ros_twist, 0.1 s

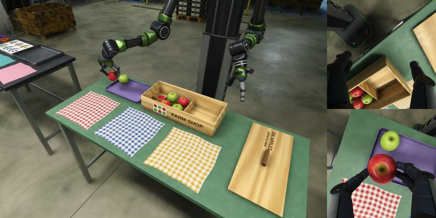R 527 -507 129, -33 -9 -94, -42 91 6, 55, tips 0 -35 145, 12 38 147, -12 37 146. L 339 263 159, 0 1 -100, 69 72 0, 126, tips 0 75 145, 12 -74 147, -12 -74 147. Base. Camera 1309 396 772, -65 -41 -64, -53 85 0

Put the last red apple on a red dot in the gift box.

right_twist: {linear: {x: -0.036, y: 0.174, z: 0.067}, angular: {x: 0.00, y: -0.01, z: 0.24}}
right_gripper: {position: 0.040}
right_thumb: {thumb_x: 0.000, thumb_y: 0.000, thumb_z: 0.000}
right_index: {index_x: 0.000, index_y: 0.000, index_z: 0.000}
right_middle: {middle_x: 0.000, middle_y: 0.000, middle_z: 0.000}
left_twist: {linear: {x: 0.000, y: 0.000, z: 0.000}, angular: {x: 0.00, y: 0.00, z: 0.00}}
left_gripper: {position: 0.126}
left_thumb: {thumb_x: 0.000, thumb_y: 0.000, thumb_z: 0.000}
left_index: {index_x: 0.000, index_y: 0.000, index_z: 0.000}
left_middle: {middle_x: 0.000, middle_y: 0.000, middle_z: 0.000}
cmd_vel: {linear: {x: 0.000, y: 0.000}, angular: {z: 0.00}}
